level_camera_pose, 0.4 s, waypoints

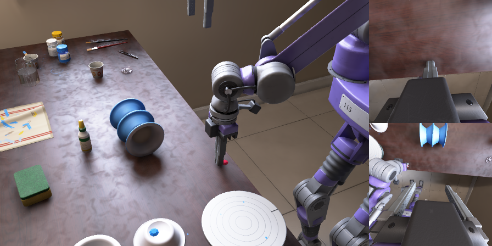R 38 291 817, 0 100 0, -41 0 91, 80. L 98 616 653, 0 100 0, -40 0 91, 0. Camera 630, 1 60 80, 100 -1 0
R510573454500600500459500591080 L524654413500600500460500591000

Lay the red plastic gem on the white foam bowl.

L528654415500600500460500591000
